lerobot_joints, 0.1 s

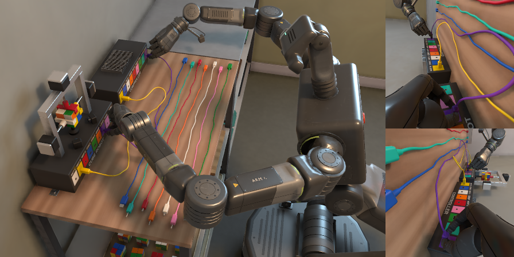R joints 113 55 -91 68 133 -48 -111, 737 -323 46, 75 4 -65, -3 100 3, 0, tips 16 37 124, 16 58 125, 7 44 64, -10 43 57, -22 41 52. L joints 117 38 -95 82 98 -33 -61, 737 113 47, 74 1 -68, -3 100 -2, 2, tips 16 -32 124, 16 -53 126, 6 -45 63, -10 -43 57, -22 -41 52. Torso joints 93. Base. Camera 275 922 930, 16 -69 -70, -97 -23 0
{"right_j1.pos": 113.3, "right_j2.pos": 55.1, "right_j3.pos": -90.8, "right_j4.pos": 67.8, "right_j5.pos": 132.7, "right_j6.pos": -47.6, "right_j7.pos": -111.3, "right_grip.pos": 0, "right_thumb_x.pos": 15.9, "right_thumb_y.pos": 37.0, "right_thumb_z.pos": 124.1, "right_index_x.pos": 16.2, "right_index_y.pos": 58.1, "right_index_z.pos": 125.1, "right_middle_x.pos": 6.7, "right_middle_y.pos": 44.4, "right_middle_z.pos": 64.2, "right_ring_x.pos": -10.4, "right_ring_y.pos": 42.6, "right_ring_z.pos": 57.2, "right_little_x.pos": -21.7, "right_little_y.pos": 41.2, "right_little_z.pos": 51.9, "left_j1.pos": 116.7, "left_j2.pos": 38.4, "left_j3.pos": -95.1, "left_j4.pos": 82.2, "left_j5.pos": 97.5, "left_j6.pos": -32.6, "left_j7.pos": -61.3, "left_grip.pos": 2, "left_thumb_x.pos": 16.1, "left_thumb_y.pos": -32.2, "left_thumb_z.pos": 123.9, "left_index_x.pos": 16.5, "left_index_y.pos": -53.2, "left_index_z.pos": 125.6, "left_middle_x.pos": 6.3, "left_middle_y.pos": -44.8, "left_middle_z.pos": 63.4, "left_ring_x.pos": -9.8, "left_ring_y.pos": -43.1, "left_ring_z.pos": 56.6, "left_little_x.pos": -22.1, "left_little_y.pos": -41.5, "left_little_z.pos": 51.5, "t1.pos": 92.6, "forward.pos": 0.0, "left.pos": 0.0, "turn_left.pos": 0.0}

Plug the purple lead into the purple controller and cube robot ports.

{"right_j1.pos": 112.5, "right_j2.pos": 53.1, "right_j3.pos": -90.0, "right_j4.pos": 63.9, "right_j5.pos": 133.3, "right_j6.pos": -48.5, "right_j7.pos": -113.0, "right_grip.pos": 0, "right_thumb_x.pos": 19.7, "right_thumb_y.pos": 70.8, "right_thumb_z.pos": 107.3, "right_index_x.pos": 22.7, "right_index_y.pos": 25.5, "right_index_z.pos": 107.3, "right_middle_x.pos": 6.7, "right_middle_y.pos": 44.9, "right_middle_z.pos": 63.4, "right_ring_x.pos": -9.8, "right_ring_y.pos": 43.0, "right_ring_z.pos": 55.8, "right_little_x.pos": -21.5, "right_little_y.pos": 41.2, "right_little_z.pos": 51.4, "left_j1.pos": 115.5, "left_j2.pos": 37.2, "left_j3.pos": -93.9, "left_j4.pos": 78.6, "left_j5.pos": 99.4, "left_j6.pos": -33.1, "left_j7.pos": -65.0, "left_grip.pos": 0, "left_thumb_x.pos": 20.0, "left_thumb_y.pos": -66.3, "left_thumb_z.pos": 108.1, "left_index_x.pos": 24.2, "left_index_y.pos": -18.9, "left_index_z.pos": 105.3, "left_middle_x.pos": 6.3, "left_middle_y.pos": -44.7, "left_middle_z.pos": 62.7, "left_ring_x.pos": -9.9, "left_ring_y.pos": -42.8, "left_ring_z.pos": 56.7, "left_little_x.pos": -21.2, "left_little_y.pos": -40.6, "left_little_z.pos": 51.1, "t1.pos": 92.3, "forward.pos": -0.3, "left.pos": 0.0, "turn_left.pos": 0.0}
